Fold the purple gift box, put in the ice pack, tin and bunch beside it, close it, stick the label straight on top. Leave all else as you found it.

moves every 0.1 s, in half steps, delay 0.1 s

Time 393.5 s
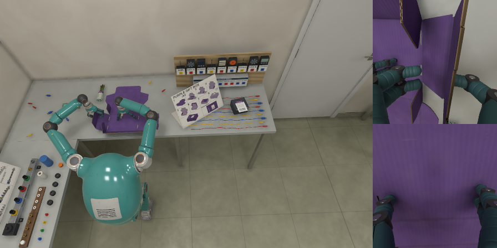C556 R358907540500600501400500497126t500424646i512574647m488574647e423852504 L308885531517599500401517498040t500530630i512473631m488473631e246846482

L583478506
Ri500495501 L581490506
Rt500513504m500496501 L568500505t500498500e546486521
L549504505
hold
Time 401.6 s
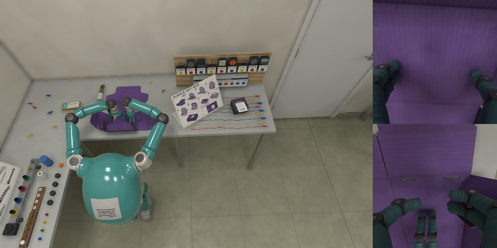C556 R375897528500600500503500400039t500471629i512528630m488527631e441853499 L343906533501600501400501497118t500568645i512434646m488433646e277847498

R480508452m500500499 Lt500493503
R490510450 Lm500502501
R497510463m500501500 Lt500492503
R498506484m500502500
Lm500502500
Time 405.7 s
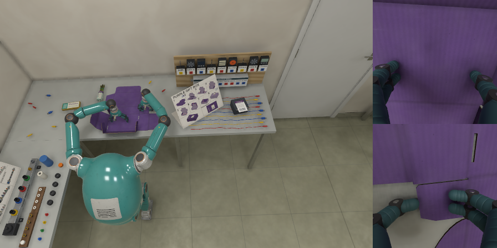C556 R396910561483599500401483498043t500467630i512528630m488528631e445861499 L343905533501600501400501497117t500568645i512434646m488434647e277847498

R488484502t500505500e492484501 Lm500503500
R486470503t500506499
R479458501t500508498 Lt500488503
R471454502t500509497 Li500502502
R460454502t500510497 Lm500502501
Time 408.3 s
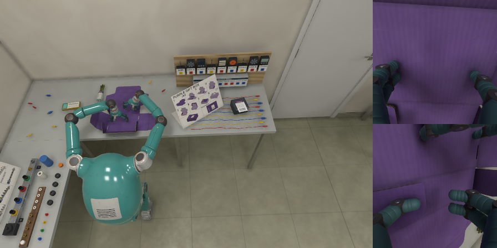C556 R361902560443582499418443498040t500470629i512528630m488528631e437867503 L343905533501600502400501497116t500567645i512434646m488435647e277847498

R508478504500500472500t500501500 L500542500
R525450506500500460500 Lm500498500
R549434505500500453500e451418499 L500542500
R574440498500500460500
R597456492500500472500 L502542499
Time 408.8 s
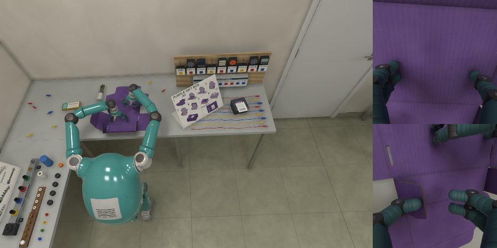C556 R371890560474597500403474498040t500471629i512528630m488528631e429852502 L343905533501600502400501497116t500567645i512434646m488435647e277847498

R609482479501500485500 Lt500488502
R606502465499500492500 Lm500497500
R603520451e602504454
R597532445e604508442 Lt500487503i500504502
R593536440 Lm500496500
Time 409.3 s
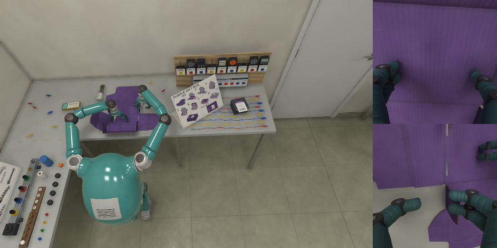C556 R400891548482598500402482498040t500471629i512528630m488528631e454851491 L343905533501600502400501497116t500568645i512434646m488435647e277847498

R591538441
R586546445
R576554451 Lt500486504
R552558468 Lm500501500
R527558486 Lm500502500
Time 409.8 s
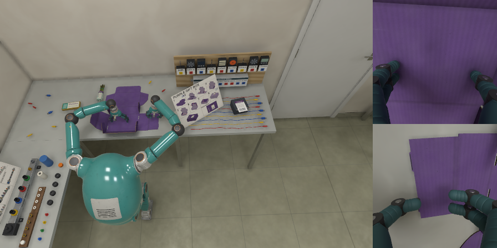C556 R421903534482598500402482498040t500471629i512528630m488528631e474856474 L343905533501600501400501497118t500568645i512435647m488432647e277847498

R509548497
R503536503e503502497 Lt500485503
R501520504 Lm500501500
Li500503501
Lt500485503
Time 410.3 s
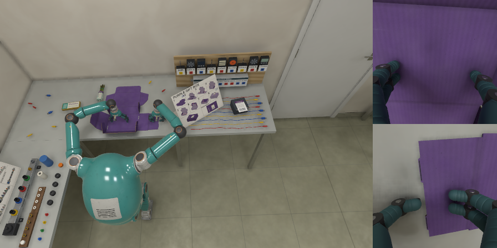C556 R422910533482598500402482498039t500472629i512528630m488528631e475857473 L343905533501600501400501497117t500568645i512434646m488433646e277847498

Li500503502
R497506503500500500500t500499501
R489506504
R480508503t500499502 Lt500485503
R475508503 L504542499
R475506503 L506542498
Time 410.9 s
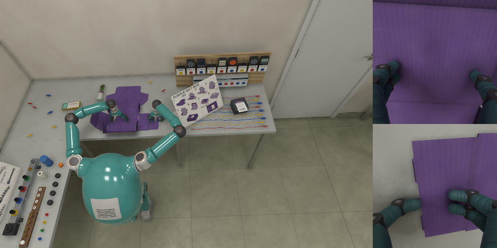C556 R419910533483599500401483498042t500469629i512528630m488528631e474857474 L343905533501600501400501497117t500568645i512434647m488433646e277847498

R478506504
R484502504t500505501
R486494503t500508500 Li500502501
R486486503t500510499 L504542499
R484474504t500513497 Li500501501
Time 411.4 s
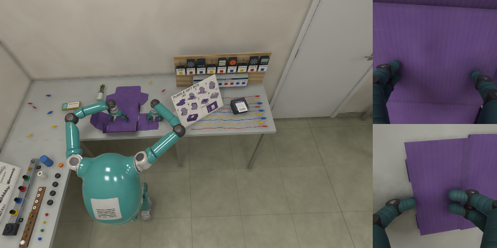C556 R418908533484599500401484498048t500462633i512528630m488528631e473856475 L343905534501600501400501497117t500569645i512435647m488434647e277847498

R478464504t500515496 Lt500483503
R471462502t500517495 Lt500483504
R465466502t500518494 L502542499
R458472503t500520493 Li500500501
R454480502t500521492 L499542498t500482504
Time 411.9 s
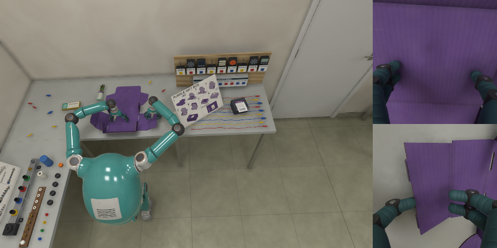C556 R414897533484599500401484499047t500464631i512528630m488528631e471854477 L343905533501600501400501497117t500569645i512435647m488434647e277847498

R463494503t500521493 Li500499501
R475510503t500517496
hold
Rt500501504
R495514504t500496507 Lt500484503
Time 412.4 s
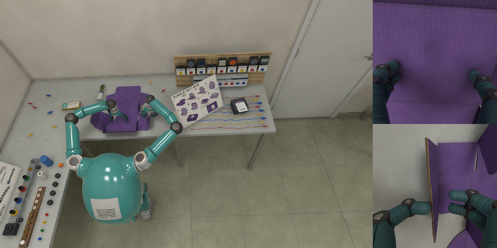C556 R410895533483599500402483498024t500487619i512528630m488528631e469853479 L342905533500600501400500497116t500567646i512433647m488434647e277847498

Rt500492510
Rt500488511 Lt500485503
Rt500486512
Rt500485512
Rt500487512
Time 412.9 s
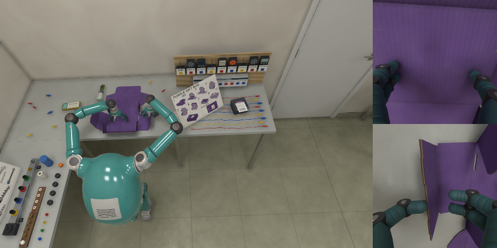C556 R410894533483599501402483498034t500476624i512528630m488528631e469853479 L342905533500600501400500497116t500567646i512433647m488434647e277847498

Rt500488511 Li500502501
Rt500492510 Lt500486502
hold
Rt500507503
Rt500514499
